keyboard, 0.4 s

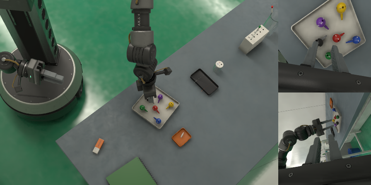R -232 1096 540, 96 15 -24, -17 98 -5, 18. L 127 1185 521, 18 98 -13, 12 -15 -98, 30. Camera 1246, 6 91 41, 100 -7 0

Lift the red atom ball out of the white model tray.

L> d6 r2 s10 k7 q42 j7
